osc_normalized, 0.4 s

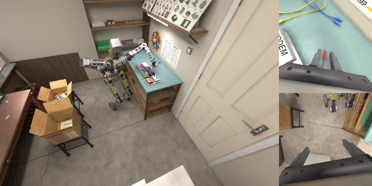R 370 -283 1110, 0 0 -100, 0 100 0, 110. L 272 591 850, -27 61 -74, 92 40 -1, 28. Base. Camera 1193 -726 1882, -47 49 -73, 71 71 2

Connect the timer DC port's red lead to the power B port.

[0.000, 0.000, 0.000, 0.000, 0.000, 0.000, -1.00, 0.003, 0.006, -0.020, -0.089, -0.055, -0.007, 0.48, 0.000, 0.000, 0.000]
